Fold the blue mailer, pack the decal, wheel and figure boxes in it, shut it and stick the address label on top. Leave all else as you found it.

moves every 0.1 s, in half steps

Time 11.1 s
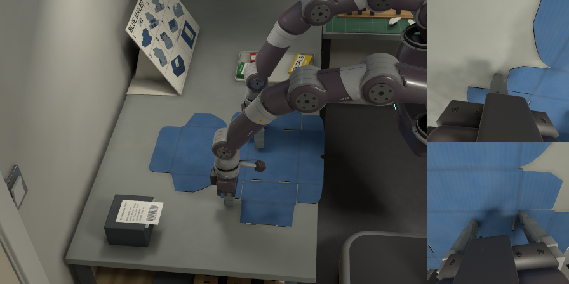C544 R508834601500600500497500600094e551722603 L487837532500600500514500599000e536731526

R502512502
hold
hold
R502518500 L503504512
R502522500 L504500520
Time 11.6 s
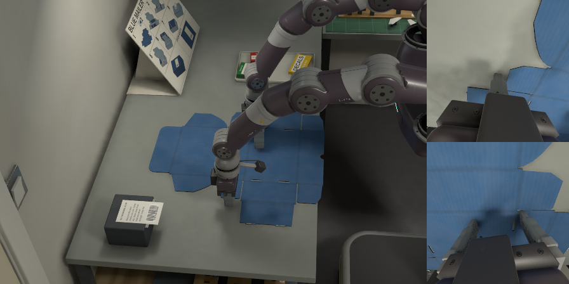C544 R508834601500600500497500600094e551723604 L487837533500600500514500599000e536732526

R502524500 L504498524
L501498518
L499494510
L499490510
L499480512
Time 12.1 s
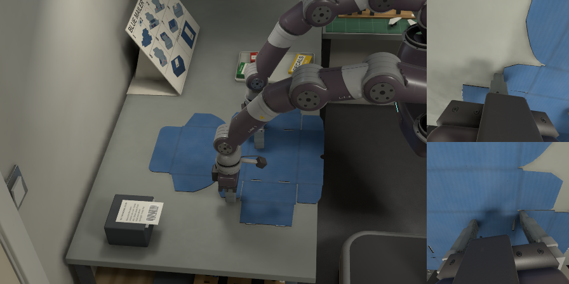C544 R508834601500600500497500600094e551723604 L488837535500600499514501599000e537731528

Re492514499 L501472512502502500500e502488502
L501464518
L501464516
L498488498
L496516480
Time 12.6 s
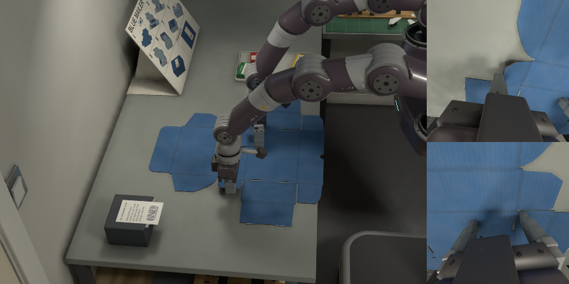C544 R508834601500600500497500600094e550723603 L488830537500600499515501599000e538725528

L496534478
L497540490e488528495
R504524502 L498528506
L501510514
L501488516
